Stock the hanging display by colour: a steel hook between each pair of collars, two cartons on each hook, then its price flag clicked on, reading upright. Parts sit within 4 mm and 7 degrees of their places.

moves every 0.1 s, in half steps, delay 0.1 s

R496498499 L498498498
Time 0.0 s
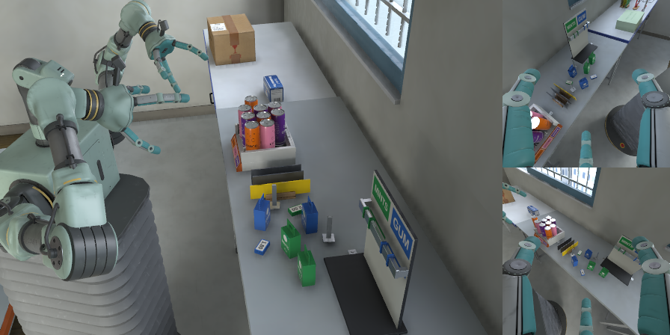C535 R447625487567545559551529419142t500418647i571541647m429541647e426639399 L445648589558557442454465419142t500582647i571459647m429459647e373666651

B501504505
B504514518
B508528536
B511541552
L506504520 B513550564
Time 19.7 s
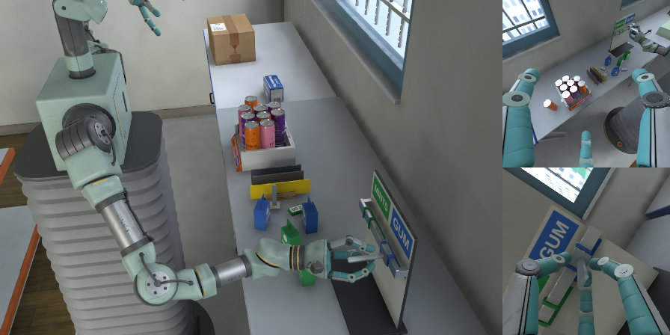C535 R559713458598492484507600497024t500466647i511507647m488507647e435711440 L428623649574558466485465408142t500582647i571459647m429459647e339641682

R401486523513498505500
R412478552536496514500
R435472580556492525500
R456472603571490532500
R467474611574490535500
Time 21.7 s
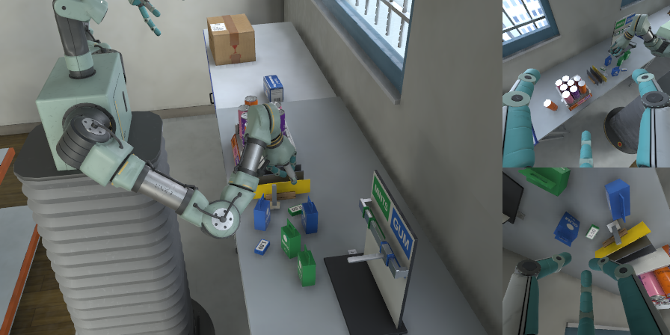C535 R518712551519595524470482594024t500466647i511507647m488507647e478691488 L428623649574558466485465408142t500582647i571459647m429459647e338641682

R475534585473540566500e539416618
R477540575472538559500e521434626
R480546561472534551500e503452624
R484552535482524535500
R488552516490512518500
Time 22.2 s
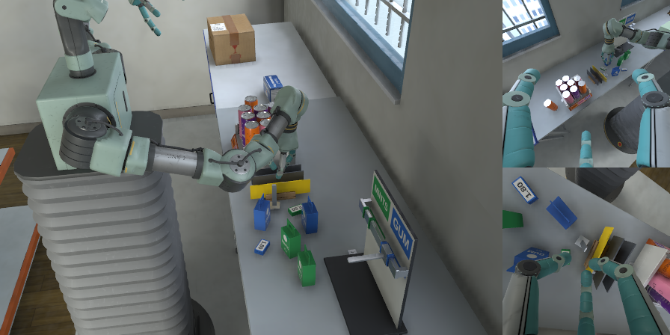C535 R513721568477597504504497600024t500466647i511507647m488507647e482677513 L428623649574558466485465408142t500582647i571459647m429459647e338641682

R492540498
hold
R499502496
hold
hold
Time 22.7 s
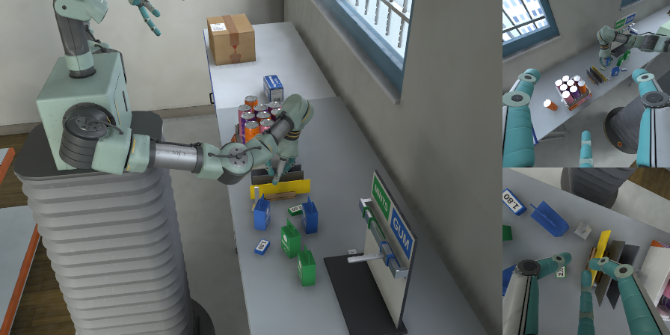C535 R512728569472596502507500600024t500466647i511507647m488507647e481680516 L428623649574558466485465408142t500582647i571459647m429459647e338641682

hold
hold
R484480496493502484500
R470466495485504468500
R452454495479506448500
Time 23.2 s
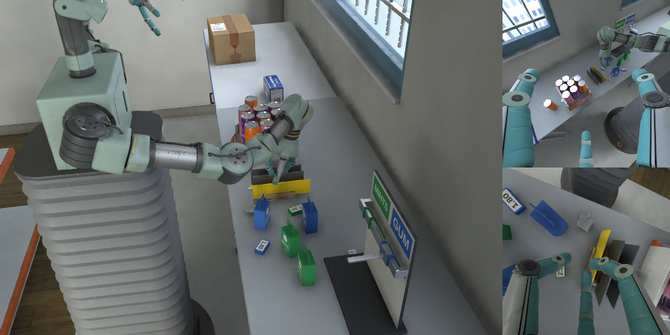C535 R511727569477597500508502600024t500466647i511507647m488507647e482680512 L428623649574558466485465408142t500582647i571459647m429459647e338641682

R440456495477506439500e521454460
R428464494482504432500
R420474492490502428500
R418494490501498431500
R421514488510494439500e502500492
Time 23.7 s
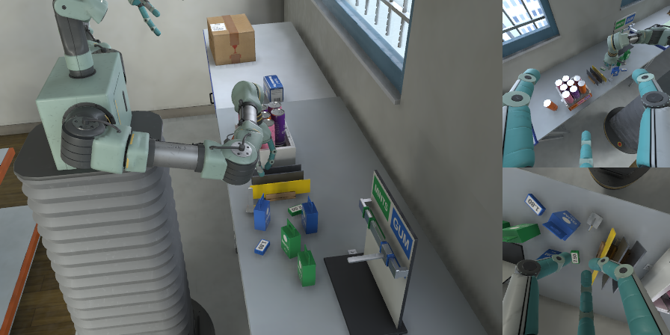C535 R498719568527595487515509598024t500466647i511507647m488507647e486670505 L427623649574557466485465408142t500582647i571459647m429459647e338641682

R439536488514494458500e491536494
R465550492509496477500e483562494
R489544493e483556494
R497526495e490530498
R498508498
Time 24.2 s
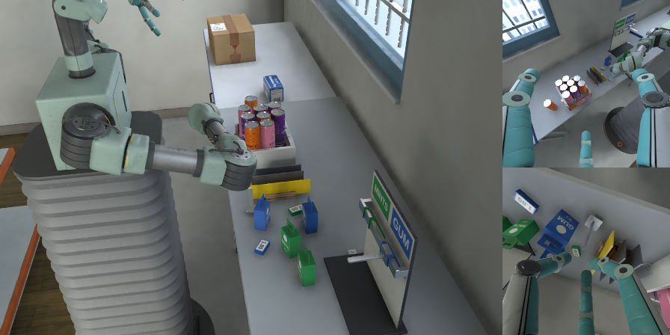C535 R489727566550586494513500599024t500466647i511507647m488507647e483678503 L428623649574558466485465408142t500582647i571459647m429459647e339641682

hold
hold
Rt500502500i499499500m501499500
Rt500507500i497498500m503498500
Rt500507500
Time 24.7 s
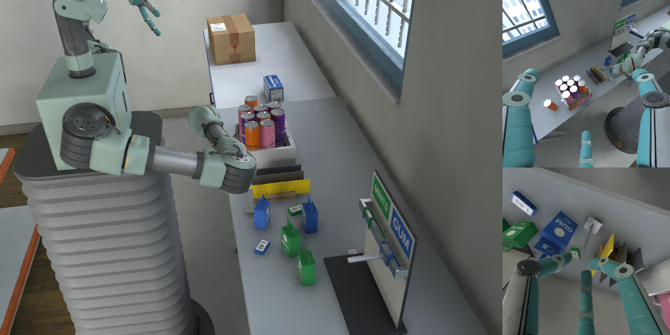C535 R489728566550587494513500599023t500467647i511506647m489507647e483678504 L427623649574557466485465408142t500582647i571459647m429459647e339641682

Ri498499500
hold
hold
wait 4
R499528494500498500500
R500556490500496500500
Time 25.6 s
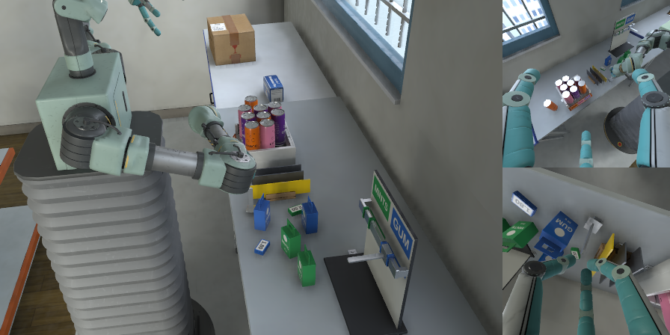C535 R490729566550586494513500599015t500473647i509505647m491505646e483679503 L428623649574558466485465408142t500582647i571459647m429459647e339641682

R500578490
R501574494e462578485
R501566496e465568492
R501560496
R499548496
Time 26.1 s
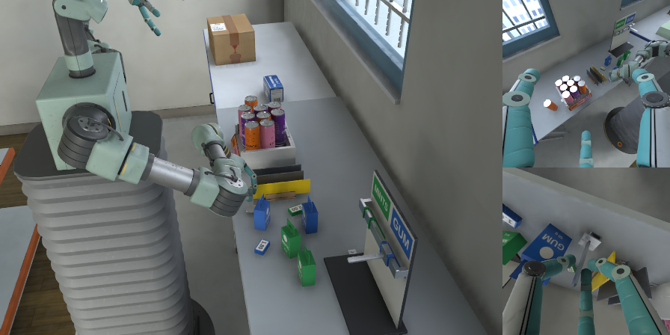C535 R490745565550587494511500599015t500473647i509505647m491505646e476695500 L428623649574558466485465408142t500582647i571459647m429459647e339641682

R499536496
R500522492
R498512489
R498504491
hold
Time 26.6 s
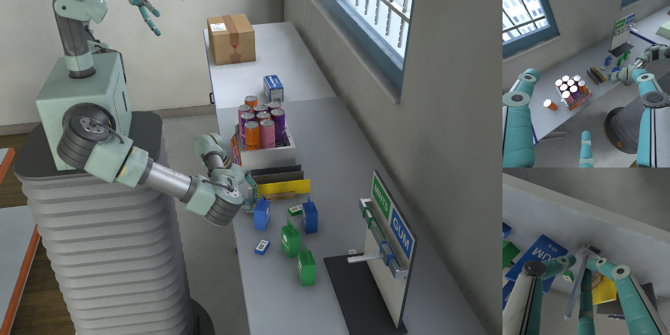C535 R490751564550587494511500599015t500473647i509505647m491505646e473699498 L428623649574558466485465408142t500582647i571459647m429459647e339641682

hold
hold
Rt500505502i497498499m503498499
hold
Rt500505502i497498499
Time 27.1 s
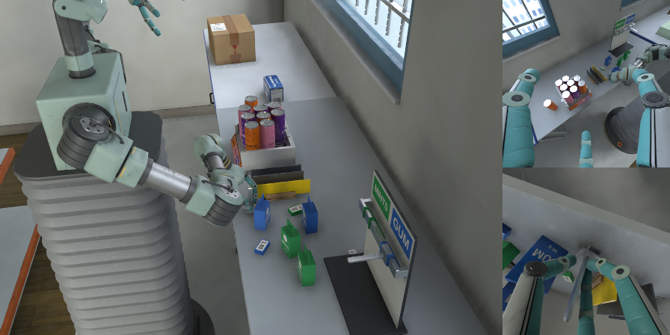C535 R490751564550587494511500599011t500477648i507504646m493504646e473699498 L428623649574558466485465408142t500582647i571459647m429459647e339641682

Rt500506501
Rt500507500
Rt500509498
Rt500510497
Rt500508498
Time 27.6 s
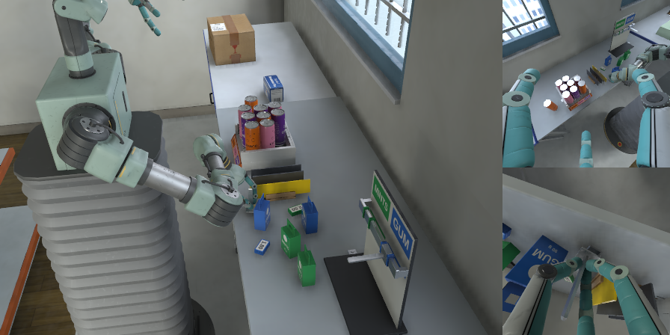C535 R490751564550587495511500599004t500486648i507504646m493504646e473699498 L428623649574558466485465408142t500582647i571459647m429459647e339641682

Rt500510497m502499499
Rt500510497i497498498m503498499
Rt500512495i495496496m504496497
Rt500513494i495494496m506493496
Rt500514492i494492495m506491495
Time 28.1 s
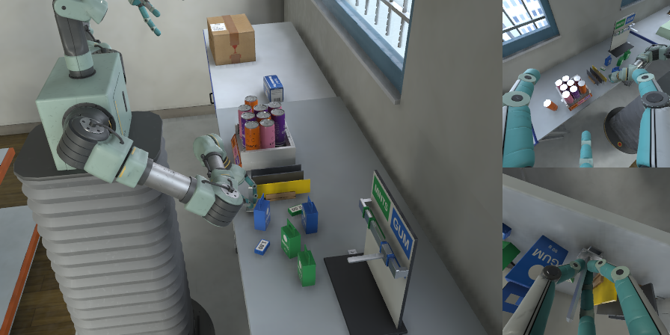C535 R490751564550587495511500599002t500490648i507506646m494506646e473699498 L428623649574558466485465408142t500582647i571459647m429459647e339641682

R498492498i494490495m506489495
R498468498i495489495m505489495
R503436497504502499500
R516404491517512496500
R534388485535524491500
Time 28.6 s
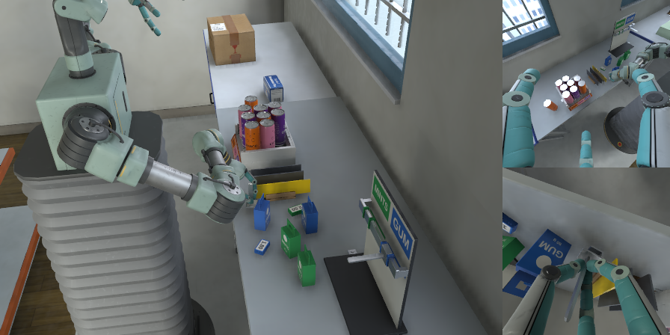C535 R491742564550586496513497599001t500490648i507505646m494505646e476694497 L428623649574558466485465408142t500582647i571459647m429459647e339641682

R553390475550536487500
R565404467559544483500
R573416459564548480500e486508419
R577422452565548478500
R581426442561550475500
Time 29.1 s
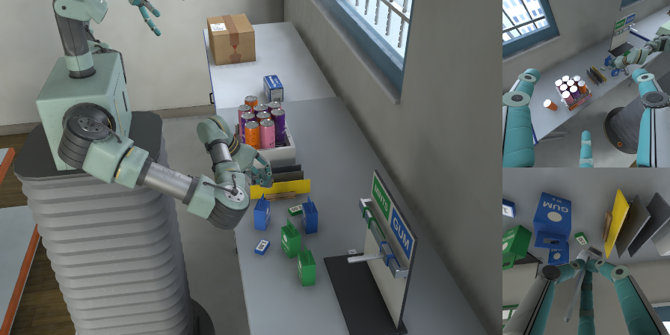C535 R506721557563577514539453579001t500490648i507504646m494505646e477691481 L428623649574558466485465408142t500582647i571459647m429459647e339641682

R583430433558550472500
R585434423552552469500
R585438413549552466500
R581446404543550463500e472510440
R577452396537548461500e472508444
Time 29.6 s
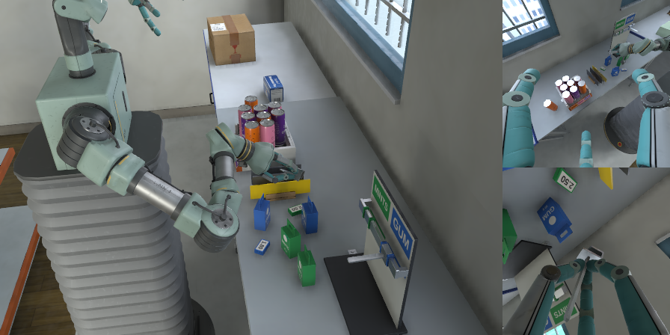C535 R526706540584553512547418534001t500490648i507504646m494504646e471693466 L428623649574557466485465408142t500582647i571459647m429459647e338641682

R570456389532548460500e473506449
R565460385527546461500e473508457
R560466380519546459500e474508461
R555474375513544460500e475508466
R549480372507544459500e476508470
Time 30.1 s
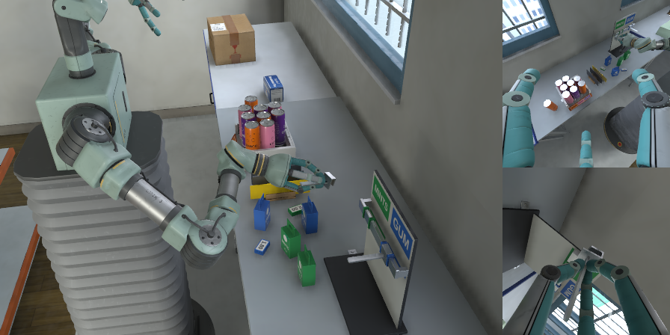C535 R542698514596525487525403503001t500490648i507504646m494504646e465695455 L428623649574558466485465408142t500582647i571459647m429459647e338641682

R546486371503542460500e479508475
R553500393500536465500e490504490
R561510420498526473500e505498507
R565518459497516485500e517494522
R559518485
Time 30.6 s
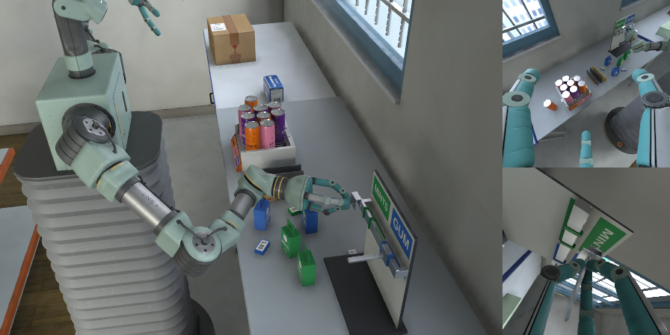C535 R555698492593502463502400500001t500490648i507504646m494504646e463695454 L428623649574558466485465408142t500582647i571459647m429459647e338641682

R539510501500502498500
R516504502
hold
hold
hold
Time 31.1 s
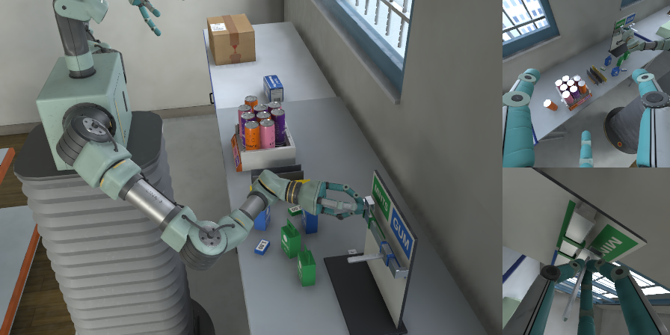C535 R560700492593501462501400499001t500490648i507504646m494504646e465695456 L428623649574558466485465408142t500582647i571459647m429459647e338641682

hold
hold
R498498500
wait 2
R498498498503498505500
R497494495506496510500
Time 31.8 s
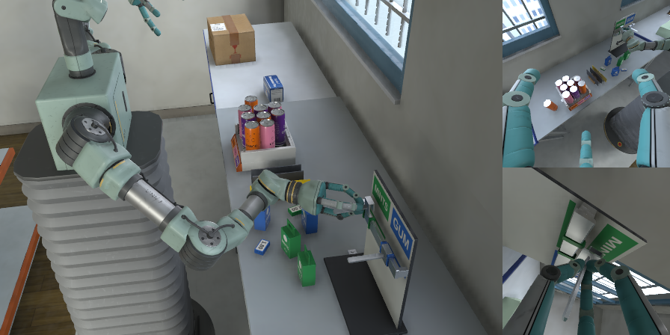C535 R560700492593501462501400499001t500490648i507504646m494504646e465695456 L428623649574558466485465408142t500582647i571459647m429459647e338641682

R496490491509496514500
R495496493
R497502495
R497510497
R498510498
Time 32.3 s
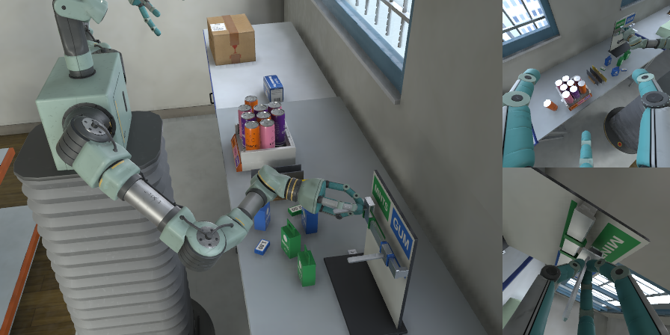C535 R559700491593509464508400495001t500490648i507504646m494504646e465694454 L428623649574558466485465408142t500582647i571459647m429459647e338641682

R500512498
R503510497
R502510498
R502512498
R502514500
